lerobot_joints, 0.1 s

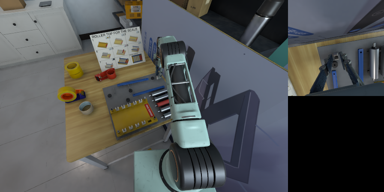R joints -1 72 -9 47 9 62 60, 709 -27 50, 1 0 -100, -91 -42 0, 29. Torso joints 327. Camera -6 131 734, 59 -3 -80, -6 -100 0
{"j1.pos": -1.2, "j2.pos": 71.7, "j3.pos": -8.5, "j4.pos": 46.5, "j5.pos": 8.9, "j6.pos": 61.9, "j7.pos": 59.6, "grip.pos": 21, "t1.pos": 327.0}

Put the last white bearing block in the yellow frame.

{"j1.pos": -1.2, "j2.pos": 72.6, "j3.pos": -8.5, "j4.pos": 46.2, "j5.pos": 8.9, "j6.pos": 61.3, "j7.pos": 59.6, "grip.pos": 5, "t1.pos": 327.1}
